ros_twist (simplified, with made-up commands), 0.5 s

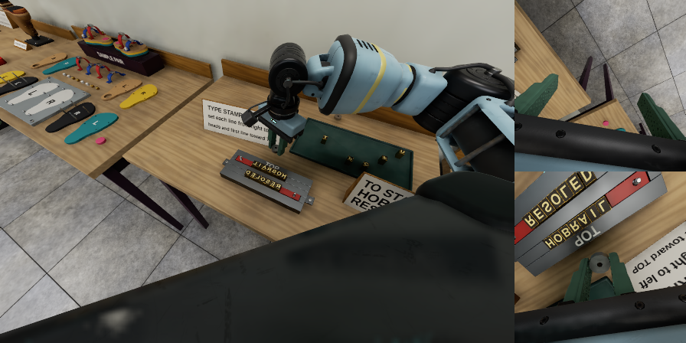R 481 -172 71, 0 1 -100, 91 41 0, 26. L 419 285 313, 0 0 -100, 0 100 0, 110. Base. Head -17 56. Camera 182 -21 438, 53 -17 -83, -30 -95 0

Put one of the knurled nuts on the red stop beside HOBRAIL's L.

right_twist: {linear: {x: 0.043, y: 0.182, z: -0.021}, angular: {x: 0.00, y: 0.00, z: 0.64}}
right_gripper: {position: 0.000}
left_twist: {linear: {x: 0.000, y: 0.000, z: 0.000}, angular: {x: 0.00, y: 0.00, z: 0.00}}
left_gripper: {position: 0.110}
cmd_vel: {linear: {x: 0.000, y: 0.000}, angular: {z: 0.000}}
head: {pan: 0.00, tilt: 0.00}
